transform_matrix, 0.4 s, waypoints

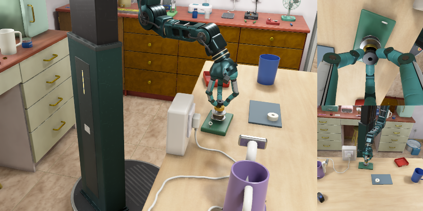R 149 -418 98, 0 -1 -100, -30 95 -1, 24, tips 0 -21 152, 18 11 153, -17 10 152. Base. Camera -716 -1134 638, 56 69 -46, 78 -62 2
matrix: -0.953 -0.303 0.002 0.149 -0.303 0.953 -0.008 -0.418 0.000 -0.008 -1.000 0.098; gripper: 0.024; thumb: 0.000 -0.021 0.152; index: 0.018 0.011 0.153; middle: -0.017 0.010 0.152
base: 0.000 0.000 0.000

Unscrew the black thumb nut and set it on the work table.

matrix: -0.492 -0.870 -0.001 0.148 -0.870 0.492 0.002 -0.418 -0.002 0.002 -1.000 0.099; gripper: 0.010; thumb: 0.000 -0.016 0.150; index: 0.008 0.004 0.148; middle: -0.009 0.006 0.149
